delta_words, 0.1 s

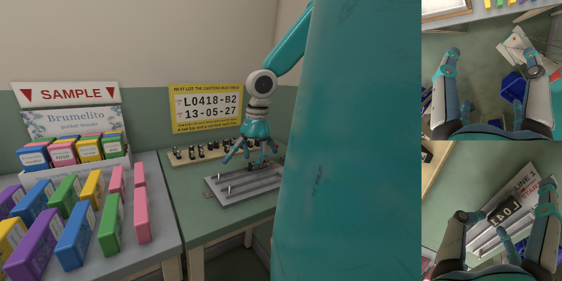R 126 230 429, 0 100 0, 40 0 -92, 29, tips 0 -22 123, 91 0 113, 0 21 123, -95 0 110. L -351 -61 -95, 0 100 0, 50 0 86, 126, tips 0 73 123, 73 0 123, 0 -73 123, -73 0 123. Base. Head -60 22. Camera 285, 0 37 93, 100 0 0

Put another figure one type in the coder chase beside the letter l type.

R left 10 up 3 away 31 ccw 1 open 1t500499500i504500496m500500500r499500499 L away 1 tipaway 0 B500500500
